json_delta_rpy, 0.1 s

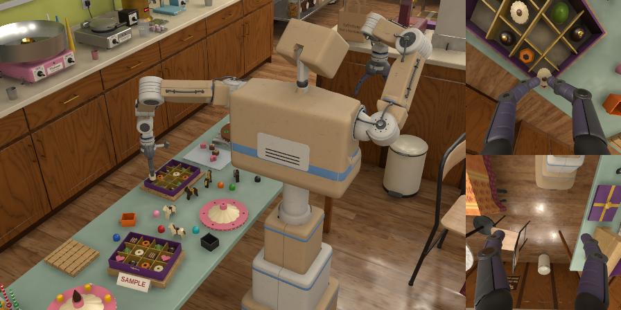R 385 -140 426, 0 0 -100, 0 100 0, 126, tips 0 -74 146, 0 74 147. L -73 642 82, 0 0 -100, -71 -71 0, 10, tips 0 14 146, 0 -13 146. Base. Camera -1415 -617 1298, 71 45 -54, 52 -85 -3

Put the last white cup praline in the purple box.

{"left": {"position": {"x": -0.2, "y": 0.4, "z": -8.2}, "rotation": {"roll": 0.0, "pitch": 0.0, "yaw": 0.3}, "grip": 0.00}}
